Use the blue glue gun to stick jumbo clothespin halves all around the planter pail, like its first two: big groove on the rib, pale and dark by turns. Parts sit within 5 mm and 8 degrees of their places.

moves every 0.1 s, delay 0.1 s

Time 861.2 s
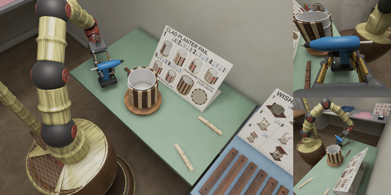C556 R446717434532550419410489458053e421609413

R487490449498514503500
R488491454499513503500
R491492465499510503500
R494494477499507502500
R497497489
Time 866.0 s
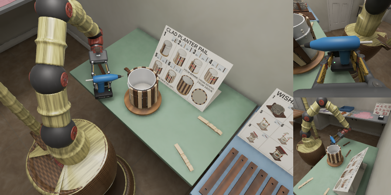C556 R444718419518550415405485471054e424605408

R515505562502484496500
R515505562502483496500
R515505562503483497500
R514506562503483497500
R515505563503483497500
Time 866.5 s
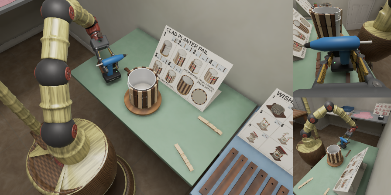C556 R451722453544550426417492445054e419619423

R515505562503483497500
R514506557503484497500
R512508547503486497500
R508511531502490498500
R504512515502494499500
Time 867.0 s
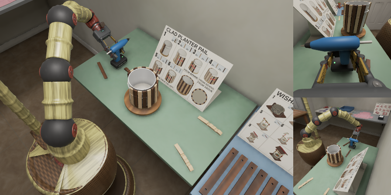C556 R458726484565550442434498425054e415634434

R502510504
R501506500501499500526
hold
R501502499
hold
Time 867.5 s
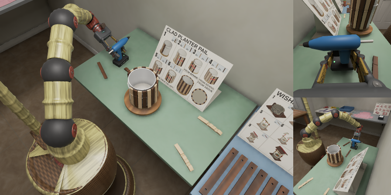C556 R459731488568550446438500422054e414639436

hold
hold
R500498498
hold
hold
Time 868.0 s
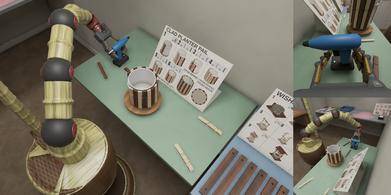C556 R459731488568550446438500422080e414639436

hold
R496496501
R491492505
R483487511
R477483516
R470479519
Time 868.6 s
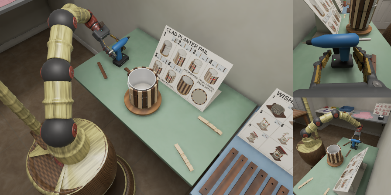C556 R457730490568550446438500422080e412640437

R466479516500500500460
R463482500500500500460
R461488480501500501460
R464495461505503506500
R470502450511507513500
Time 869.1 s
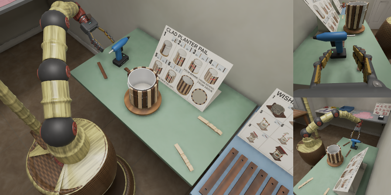C556 R440721496568550446438500421080e403639436

R480508450517512520460
R488510455522515524500
R495511461526516526500
R502512468530516526500
R508513473532517526500
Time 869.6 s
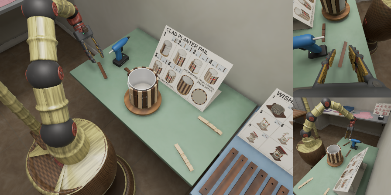C556 R428726471538583459425502434044e410608412

R514517481529516522500
R517521489525513517500
R513521496516508510500
R507516499508504504500
R502509500
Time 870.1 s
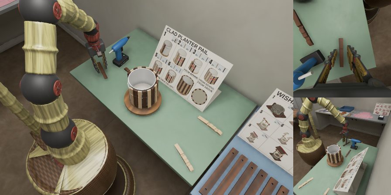C556 R434736462501600498411500454037e423593390

Re503497508
hold
hold
R501503498500500501495
R501507499
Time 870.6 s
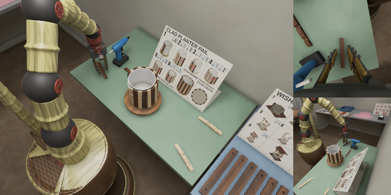C556 R434738463500600500411500455037e424593391

R501511500500500500500
R501511500
R500509499
R500506499
hold
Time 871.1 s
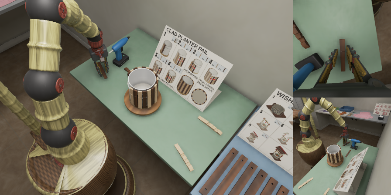C556 R435744463500600500411500455032e425596394

hold
hold
R500498499500500500483
hold
hold
hold
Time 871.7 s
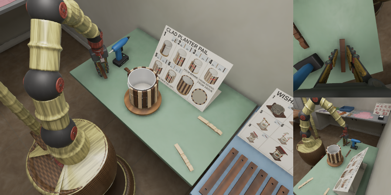C556 R435745463500600500411500455031e425596395

hold
hold
hold
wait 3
R500493498
R501486497499499499500
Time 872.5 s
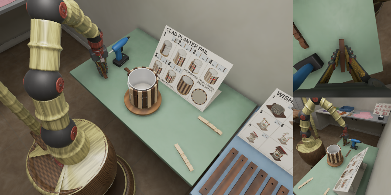C556 R435745463500600500411500455018e425596395

R504478491495495497500
R507475484490491494500
R512477476483486489500
R516481469478482484500
R519483466476479481500
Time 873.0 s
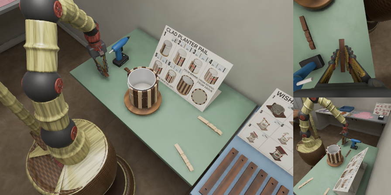C556 R438735456512598484419500442018e423593392

R520483465477478478500
R520482464479478476500
R520481464481479475500
R520481465483479473500
R519481466485478472500
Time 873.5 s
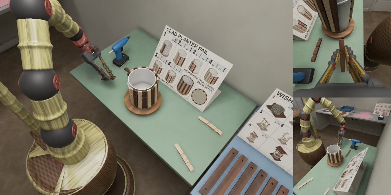C556 R448726438558573464447500415018e414595395

R519482466487478471500
R519481467489478470500
R519481467492478469500
R518482468494479470500
R520484472497482474500
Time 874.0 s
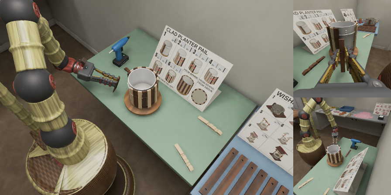C556 R457718423593532481480501402018e402600396

R521487478498485479500
R518492486499490487500
R514497492500495493500
R507498497
hold
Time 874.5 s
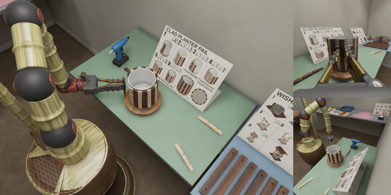C556 R467713413600500503503500400018e400609402

hold
hold
R501499498
R503500498
R505500498500501500500
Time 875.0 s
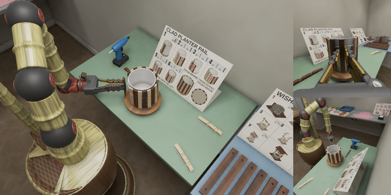C556 R467713413600500503503500400018e400609403

R506500498
R505500498
R504499498
R503499499
R502498499
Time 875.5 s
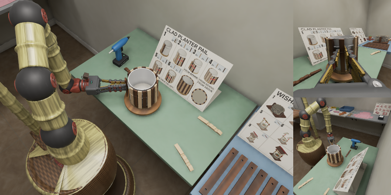C556 R470714413600500502502500400018e402610404

hold
R501498499
R501499499
hold
R501499498
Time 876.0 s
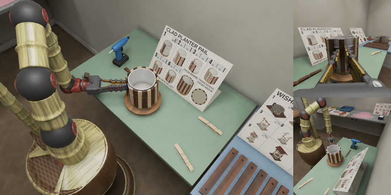C556 R471714413600500502502500400018e403610404

hold
hold
R501498499
hold
R500499499
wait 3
R500498498
hold
hold
R500498499
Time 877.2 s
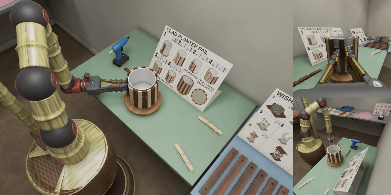C556 R471714413600500502502500400018e403610404

hold
hold
R501498499
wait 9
R501499498500501500510
R501499498500501500509
hold
hold
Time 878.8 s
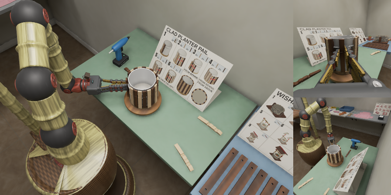C556 R471714413600500501501500400019e403610404

hold
hold
R498498499
R496498499
R489498499
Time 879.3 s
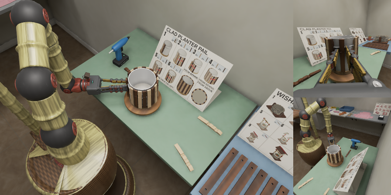C556 R471714413600500501501500400027e403610404

R481499498
R476499498
R478499498
R485498498500500500500
R494498498
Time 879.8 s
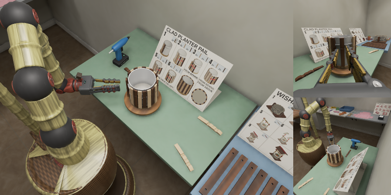C556 R462714413600500502502500400028e395610402

hold
hold
hold
R499499499
hold
hold
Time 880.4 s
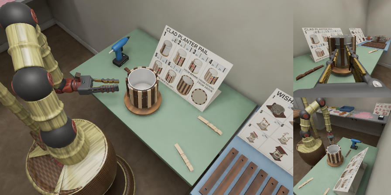C556 R460714413600500501501500400027e394610402

R500499499
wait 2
R502495490500506502513
R505490479500513505500
R510483464502524510500
R513477451504534513500
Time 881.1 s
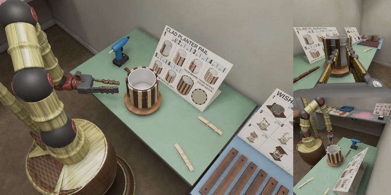C556 R461712408599505489489500401029e396607400

R515473442506540515500
R515473440508542515500
R516476445510542513500
R517480453510540511500
R522486463511537509500
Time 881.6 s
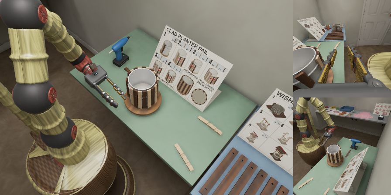C556 R469700380565533431427501432040e418587377

R528491472512535506500
R533495478512534505500
R536498481512534504500
R540499483513534501500
R542499483514535499500
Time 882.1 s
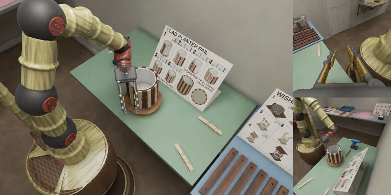C556 R483697368515554417402499482040e435583365

R545499482515538497500
R548500481516540495500
R553500481516543492500
R555500480515546489500
R558501480513547486500
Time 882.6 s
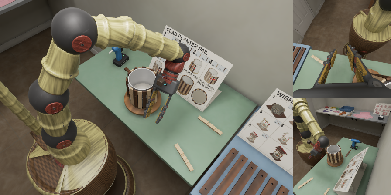C556 R508697360465575444414499552040e455586357

R558501481511547484500
R558505486508544483500
R557511493505540483500
R555520502502534485500
R555527510500530486500
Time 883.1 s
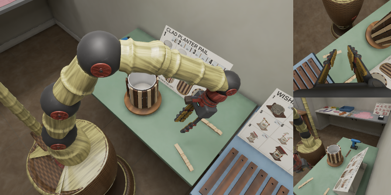C556 R542701352463593495486499599041e472591343

R555531514499527487500
R556532515498527487500
R555531514497527488500
R554531514497527488500
R554531514496526488500
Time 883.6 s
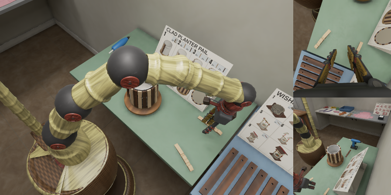C556 R572717358483598506536501593040e487602343

R553532514494525489500
R545532513495522491500
R533532510496517493500
R518525506497510495500
R506517504
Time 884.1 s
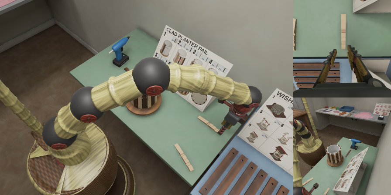C556 R595734363497600501569501573041e502618348

R500508502
hold
R498499501500500499500
hold
R498499501500500499490
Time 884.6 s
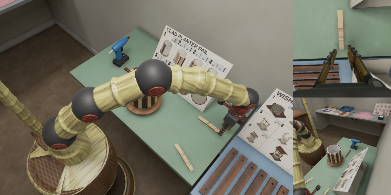C556 R596738363499600500570500572040e504620349

R498502500
R498506500
R498511500
R498515500
R498514499
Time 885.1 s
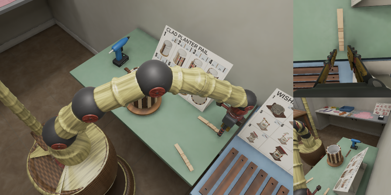C556 R596742363500600500570500572036e504621349

R498510499
R498504500
hold
hold
R499498500500500500487
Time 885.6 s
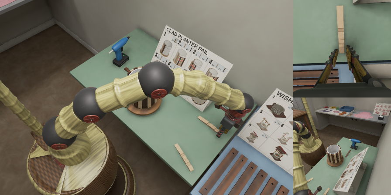C556 R596746363500600500570500572031e505623349

hold
hold
hold
hold
hold
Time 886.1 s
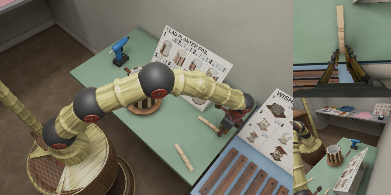C556 R596746363500600500570500572019e506624349

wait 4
R498497500
R497497501
hold
hold
hold
R499492500
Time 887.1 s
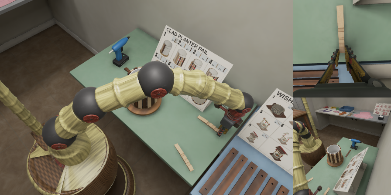C556 R595746364500600500570500572019e505623349

R497484500500499500500
R489472503499496499500
R478466506498493498500
R464462511498487496500
R452464514497483496500
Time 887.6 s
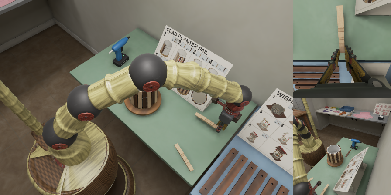C556 R590735365502600499564500577019e499616350

R445465517496480495500
R444467517496479495500
R443467517497479495500
R443467517498479496500
R443467517498479495500
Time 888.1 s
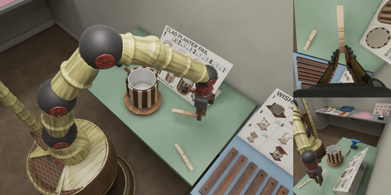C556 R564720373513599496536499593019e471594351

R443467518499479495500
R443467518499479495500
R443467518500479495500
R443467518500479495500e440484480
R443467518501479495500e441488476
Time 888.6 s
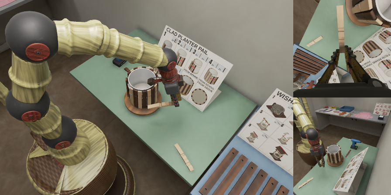C556 R532702383527596501495500600019e437580345

R444466518502479495500e442493471
R444467518502479496500e445498466
R444467518502479496500
R444468519503479496500
R446472522504479496500
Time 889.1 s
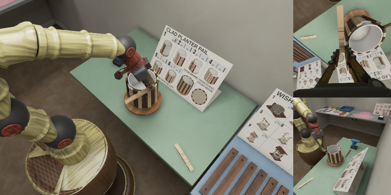C556 R505687392534593513462501593019e405578328

R448478526504478496500
R453491536504476496500
R457502545505475496500
R460511551506475497500
R461513554507474497500
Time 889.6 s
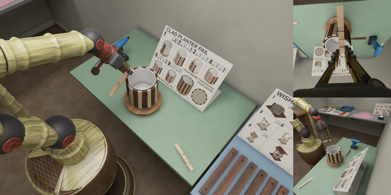C556 R477680411533588535426502567019e396582309

R460515554508474497500
R460514554508474498500
R461513551508475499500
R463512550508475499500
R463512548509476499500
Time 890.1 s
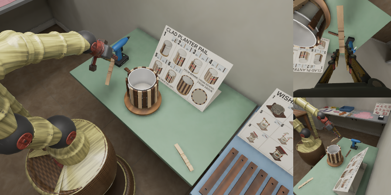C556 R457688439518581556404501529019e407580316

R464511547509477500500e515511531
R463511547509477501500
R462511551508475502500
R460511552509474502500
R460512552510474503500
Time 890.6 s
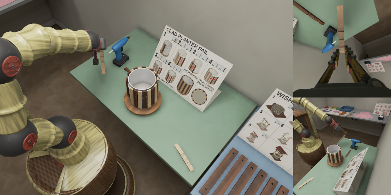C556 R438696465491573568401500487019e415586333

R464515546513477505500
R472517536519481507500
R481519522525487511500
R491519508531493514500
R498518500533498516500e514550524
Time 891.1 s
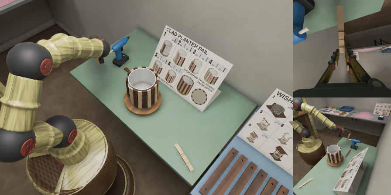C556 R423706484460548578411499455019e421607350

R503515498528501513500
R505510500520502509500
R503504499511501505500
Re508502514
Re505497509
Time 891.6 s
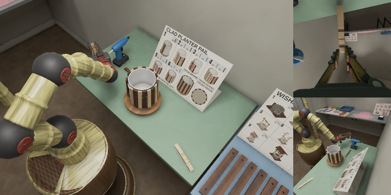C556 R423713484455512589411500455019e427625359

hold
hold
hold
hold
R501497498
R502498497
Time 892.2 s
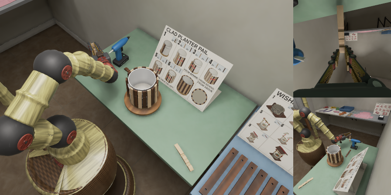C556 R423713483455511589411500455019e428624361

hold
R500498498
hold
hold
R501503498
R502507496
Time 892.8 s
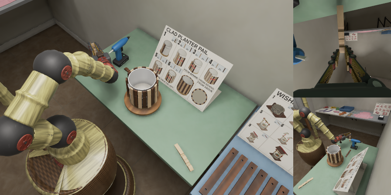C556 R424712483455511589411500455019e428624361

R504509492
R506507488499500499500
R509506482497500498500
R511505477494500497500
R513509473490500495500
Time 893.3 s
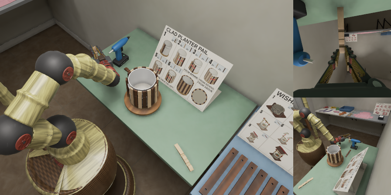C556 R426716480455512589411500455019e429625360

R514511472487500494500
R514515472485500492500
R512518474484500491500
R509519478483500491500
R508518483483500492500
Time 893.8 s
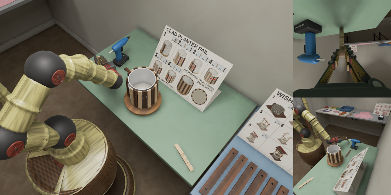C556 R433723465458537583411501455019e427616352

R506517487483500492500
R505516489483500491500
R505516491483500491500
R504515492483500491500
R503514494483500491500
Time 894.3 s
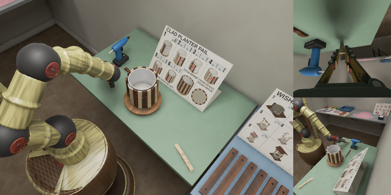C556 R436732459465562570411500455019e426608353

R502512496483500491500
R501511497483500492500
R500510498483500492500
R500509498483500492500
R499508499483500491500
